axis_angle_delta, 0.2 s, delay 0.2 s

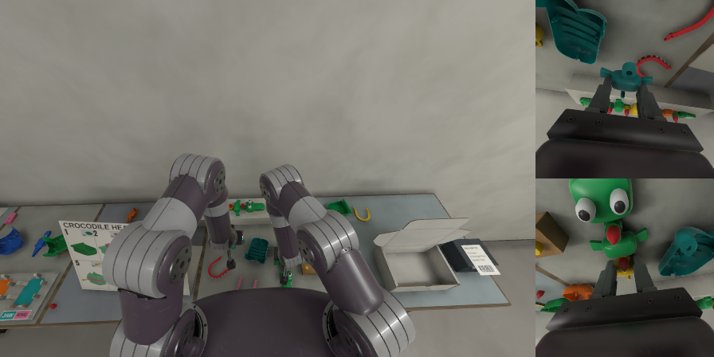R 353 -83 34, 41 1 -91, 1 100 1, 32. L 393 120 103, 44 -2 -90, 3 100 -1, 44. Base. Head -2 49. Camera 20 -3 892, 65 -3 -76, -4 -100 0

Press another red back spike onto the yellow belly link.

right position: 0.0 0.0 0.9; gripper: 3.3
left position: 0.0 0.0 0.0; gripper: 3.4
base: 0.0 0.0 0.0
